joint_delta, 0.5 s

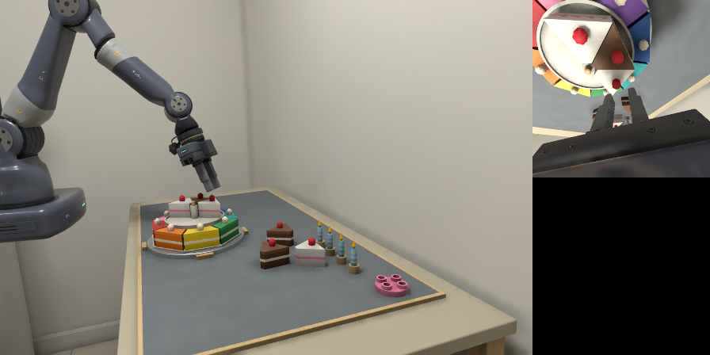R joints 4 38 95 -20 28 41, 560 -72 152, 33 -18 -93, 49 87 0, 25. Torso joints 548. Base. Camera 573 -1042 348, 13 97 -19, 99 -14 -5

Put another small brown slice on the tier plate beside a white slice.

R391538405580640510500 B500500500
